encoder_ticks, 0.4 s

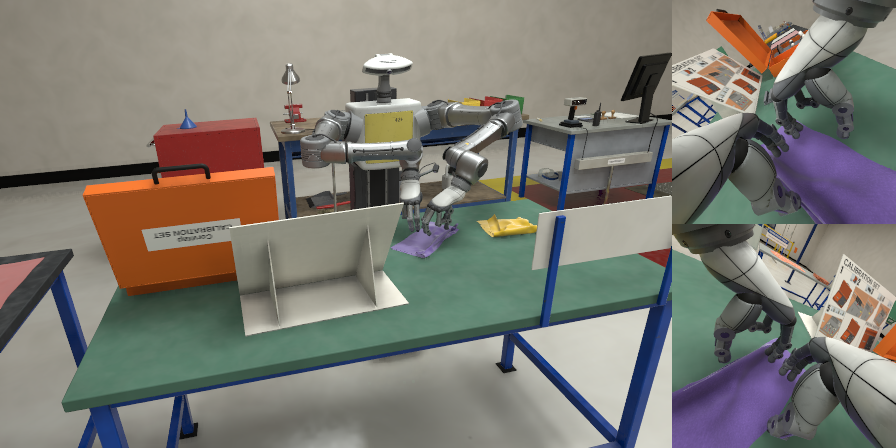R joints 78 41 -70 103 -131 95 -74, 623 -69 52, 5 9 -99, 88 -48 0, 61, tips 12 13 134, 26 89 136, 7 89 135, -11 43 71. L joints 91 38 -91 87 114 -38 -17, 684 -21 52, -9 -3 -100, -29 96 0, 61, tips 12 -12 134, 25 -89 136, 7 -90 136, -11 -43 71. Torso joints 634. Base. Camera 1938 -606 630, -91 18 -38, 21 98 -5
2938,2517,1251,3219,559,3125,1201,61,12,13,134,26,89,136,7,89,135,-11,43,71,3084,2485,1011,3032,3345,1611,1859,61,12,-12,134,25,-89,136,7,-90,136,-11,-43,71,634,0,0,2048

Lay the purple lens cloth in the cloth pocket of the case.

2932,2512,1246,3215,552,3119,1204,51,13,20,134,26,84,136,7,84,135,-11,44,71,3077,2481,1009,3029,3340,1616,1858,52,13,-19,134,25,-84,136,7,-85,136,-11,-43,70,634,0,0,2048
